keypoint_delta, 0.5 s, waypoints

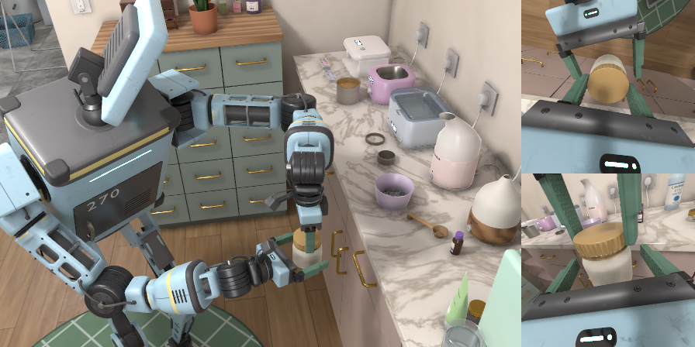R 68 872 826, 87 10 49, 49 -1 -87, 110. L 63 823 823, -1 100 0, -7 0 100, 66. Camera 1792, -4 60 80, 100 6 0

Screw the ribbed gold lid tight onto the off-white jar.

R480494488499499501500499501 L538500520500500494500500506
